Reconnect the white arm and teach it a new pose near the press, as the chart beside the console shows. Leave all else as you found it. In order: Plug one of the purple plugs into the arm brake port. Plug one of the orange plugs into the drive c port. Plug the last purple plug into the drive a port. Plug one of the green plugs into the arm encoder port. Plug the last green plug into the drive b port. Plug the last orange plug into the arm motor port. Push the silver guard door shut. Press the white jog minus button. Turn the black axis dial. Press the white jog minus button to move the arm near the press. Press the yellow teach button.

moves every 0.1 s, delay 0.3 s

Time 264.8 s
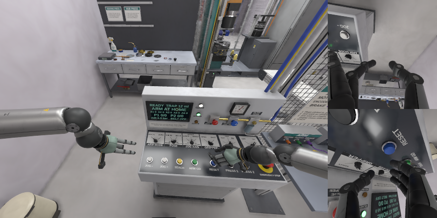C542 R574662332455579542431499427035t500472645i523526647m500526646r477526647e645564250 L439640329500594534400500500029t500525645i523399631m500477647r477401632e373547285 E500542

R444499502e483511543
R445500502e479511545
R444499502e474511547
R446498501
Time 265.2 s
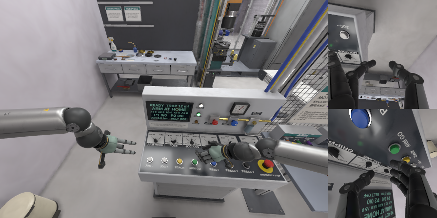C542 R553658333455579542432499427035t500472645i523526647m500526646r477526647e642565262 L439640329500594534400500500029t500525645i523399631m500477647r477401632e373547285 E500542

R445498501
R445499502
R446499502e457510542
R446499502e454508540
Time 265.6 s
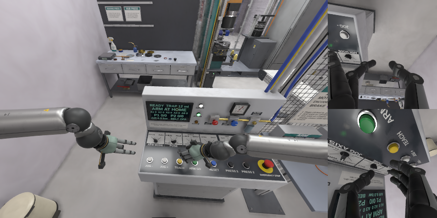C542 R529658335455579542432499427035t500472645i523526647m500526646r477526647e631570281 L439640329500594534400500500029t500525645i523399631m500477647r477401632e373547285 E500542

R447499502e452508535
R447501501
R452507501
R459514500
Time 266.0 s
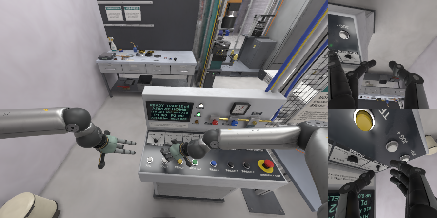C542 R505658336455579542432499427035t500472645i523526647m500526646r477526647e614574299 L439639329500594534400500500029t500525645i523399631m500477647r477401632e373547285 E500542

R473515501
R484514500
R495508499
R500502498
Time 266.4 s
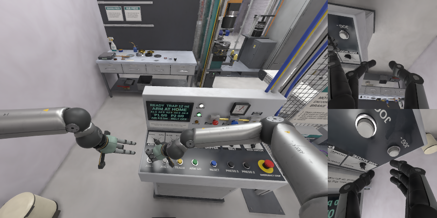C542 R486662337455579542432499427035t500472645i523526647m500526646r477526647e595581309 L439640329500594534400500500029t500525645i523399631m500477647r477401632e373547285 E500542

hold
hold
hold
hold
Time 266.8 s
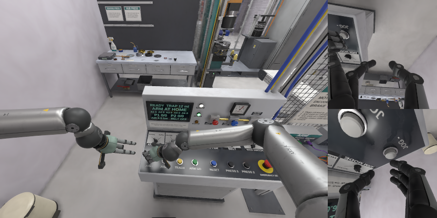C542 R483665337455579542432499427035t500472645i523526647m500526646r477526647e590584310 L439640329500594534400500500029t500525645i523399631m500477647r477401632e373547285 E500542

R502499499
R503499499
hold
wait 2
R500505499e497500501
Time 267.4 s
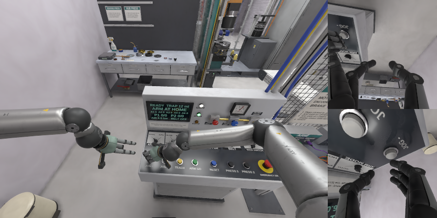C542 R484665337455579542432499427035t500472645i523526647m500526646r477526647e590584310 L439640329500594534400500500029t500525645i523399631m500477647r477401632e373547285 E500542

R500510499
R501510499
R501507499
R502505499
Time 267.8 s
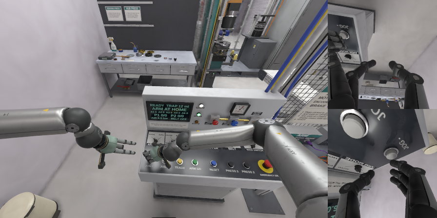C542 R484666337455579542432499427035t500472645i523526647m500526646r477526647e590584310 L439640329500594534400500500029t500525645i523399631m500477647r477401632e373547285 E500542

hold
R502503499
hold
hold
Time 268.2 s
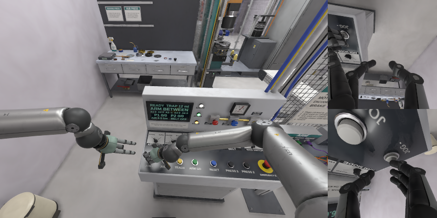C542 R483669338454578542432499427035t500472645i523525647m500526646r477526647e590585310 L439640329500594534400500500029t500525645i523399631m500477647r477401632e373547285 E500542

hold
hold
hold
hold
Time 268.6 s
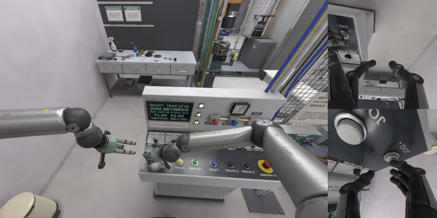C542 R483669338454578542432499427035t500472645i523525646m500526646r477526647e590585310 L439640329500594534400500500029t500525645i523399631m500477647r477401632e373547285 E500542

hold
hold
hold
hold
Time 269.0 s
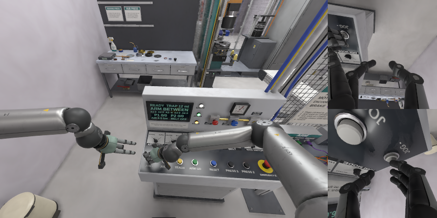C542 R483669338454578542432499427035t500472645i523525646m500526646r477526647e590585310 L439640329500594534400500500029t500525645i523399631m500477647r477401632e373547285 E500542

hold
hold
hold
hold
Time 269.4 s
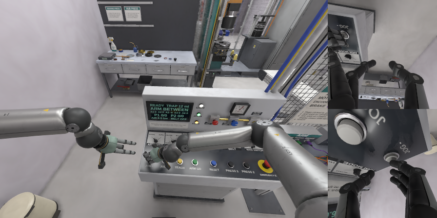C542 R483669338454578542432499427035t500472645i523525646m500526646r477526647e590585310 L439640329500594534400500500029t500525645i523399631m500477647r477401632e373547285 E500542

hold
Ri500501501
hold
hold
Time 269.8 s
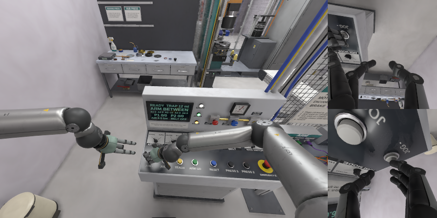C542 R483669338454578542432499427035t500472645i523525646m500526646r477526647e590585310 L439640329500594534400500500029t500525645i523399631m500477647r477401632e373547285 E500542

hold
hold
hold
hold
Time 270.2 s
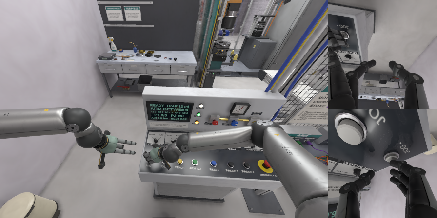C542 R483669338454578542432499427035t500472645i523525646m500526646r477526647e590585310 L439640329500594534400500500029t500525645i523399631m500477647r477401632e373547285 E500542

R502502499
R502499499
R502494499
R501491499i500501500
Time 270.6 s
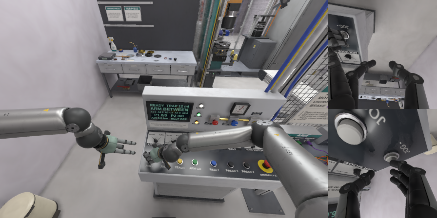C542 R483669338454578542432499427035t500472645i523525646m500526646r477526647e590585310 L439640329500594534400500500029t500525645i523399631m500477647r477401632e373547285 E500542

R501490499
Ri500499500
R501497499i500499500
hold
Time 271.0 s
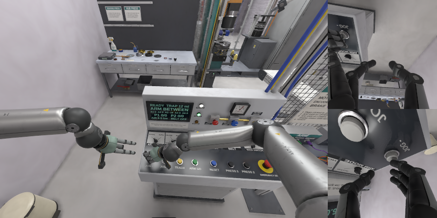C542 R484667337455579542432499427035t500472645i523526647m500526646r477526647e590584310 L439640329500594534400500500029t500525645i523399631m500477647r477401632e373547285 E500542

hold
R507496501t500503501i500496500m500497501r500496500
R514494504499502499500t500504501m500496501
R523494507497506498500t500502500i500498500m500499500r500498500
R531495510495510498500t500511496i500493498m500494498r500494498e513490498
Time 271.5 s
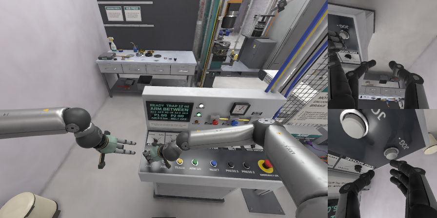C542 R484666337455579542432499427035t500472645i523526647m500526646r477526647e590584310 L439640329500594534400500500029t500525645i523399631m500477647r477401632e373547285 E500542

R535497512493513497500t500503499i500498499m500498499r500499499e512489499
R536498513492514497500t500500501i500499500m500499500r500499500e509491498
R537498514492515496500t500497502i500502501r500502501e508491499
R537498514492515496500t500498501r500501501e507491499
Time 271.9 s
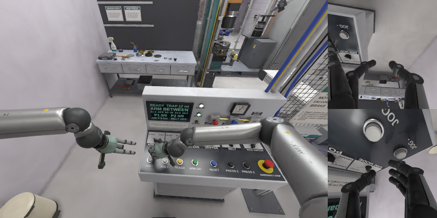C542 R493664341460581542426498433028t500477644i523522647m500522646r477522646e595580309 L439640329500594534400500500029t500525645i523399631m500477647r477401632e373547285 E500542

R536498513492515497500e505491499
R537499514491516496500
R537499513491516496500
R537498514492515496500
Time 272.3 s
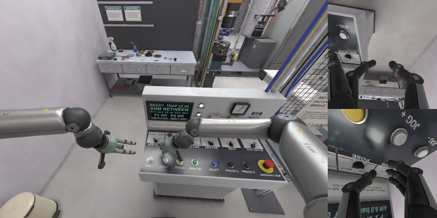C542 R508663347473588539413495451026t500477645i523521647m500521646r477522646e599576308 L439640329500594534400500500029t500525645i523399631m500477647r477401632e373547284 E500542

R537498514492515496500
R536498513492515496500
R536498514492515496500
R535499513492514497500
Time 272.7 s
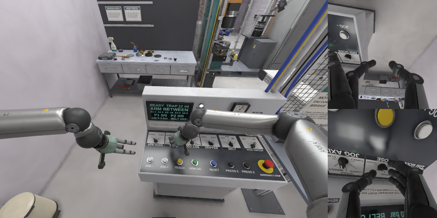C542 R525663353486594532404495473027t500477645i523521647m500521646r477522647e602573307 L439640329500594534400500500029t500525645i523399631m500477647r477401632e373547285 E500542

R532503512493513497500
R527509510495510497500
R519517506497506498500e495503502
R512521503
